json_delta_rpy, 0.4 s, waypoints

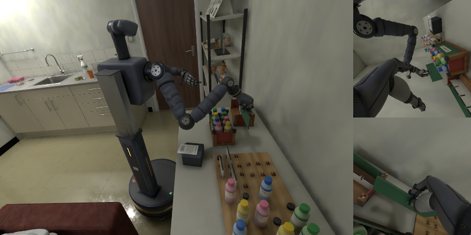R 189 -700 1001, 1 -3 -100, 32 -95 3, 0, tips 15 41 124, 24 54 125, 6 55 125, -10 43 56, -22 42 51. L 387 -332 1074, -4 -96 -28, 98 1 -18, 96, tips 15 12 123, 21 -106 124, 4 -106 125, -13 -107 122, -28 -104 102. Base. Camera -756 -765 1572, 73 42 -54, 42 -90 -13

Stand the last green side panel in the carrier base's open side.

{"right": {"position": {"x": 136.9, "y": 61.1, "z": 4.2}, "rotation": {"roll": 0.0, "pitch": -0.3, "yaw": -1.7}, "thumb": {"thumb_x": 9.1, "thumb_y": 48.6, "thumb_z": -35.7}, "index": {"index_x": -6.7, "index_y": -27.3, "index_z": -15.8}, "middle": {"middle_x": -1.7, "middle_y": -23.7, "middle_z": -16.3}, "ring": {"ring_x": -0.1, "ring_y": -0.5, "ring_z": 0.1}, "little": {"little_x": 0.6, "little_y": -0.4, "little_z": 0.4}}, "left": {"position": {"x": 0.1, "y": 0.1, "z": 0.0}}}
